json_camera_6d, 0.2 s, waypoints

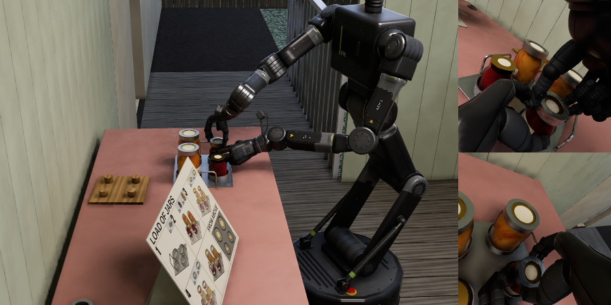R -44 -45 2196, -1 90 44, -74 -30 60, 49, tips 15 12 124, 24 76 125, 6 77 126, -10 43 56, -22 42 51. L -34 -2 2209, -75 13 65, 58 -35 73, 55, tips 15 -11 124, 24 -81 126, 6 -81 125, -10 -43 56, -22 -42 51. Base. Camera 1026, 1 -90 -44
{"right": {"position": [-0.044, -0.045, 2.196], "rotation": [-0.671, 0.319, -0.669, -0.741, -0.305, 0.598], "gripper": 0.049, "thumb": [0.015, 0.012, 0.124], "index": [0.024, 0.076, 0.125], "middle": [0.006, 0.077, 0.126], "ring": [-0.010, 0.043, 0.056], "little": [-0.022, 0.042, 0.051]}, "left": {"position": [-0.034, -0.002, 2.209], "rotation": [-0.326, -0.926, -0.190, 0.581, -0.355, 0.733], "gripper": 0.055, "thumb": [0.015, -0.011, 0.124], "index": [0.024, -0.081, 0.126], "middle": [0.006, -0.081, 0.125], "ring": [-0.010, -0.043, 0.056], "little": [-0.022, -0.042, 0.051]}, "base": [0.000, 0.000, 0.000]}

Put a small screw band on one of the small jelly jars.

{"right": {"position": [-0.043, -0.044, 2.197], "rotation": [-0.672, 0.321, -0.667, -0.740, -0.304, 0.600], "gripper": 0.034, "thumb": [0.017, 0.037, 0.120], "index": [0.023, 0.064, 0.123], "middle": [0.006, 0.065, 0.123], "ring": [-0.010, 0.042, 0.056], "little": [-0.021, 0.041, 0.052]}, "left": {"position": [-0.034, -0.002, 2.209], "rotation": [-0.329, -0.925, -0.192, 0.579, -0.358, 0.732], "gripper": 0.041, "thumb": [0.019, -0.051, 0.114], "index": [0.022, -0.059, 0.122], "middle": [0.005, -0.060, 0.119], "ring": [-0.010, -0.043, 0.056], "little": [-0.021, -0.042, 0.051]}, "base": [0.000, 0.000, 0.000]}
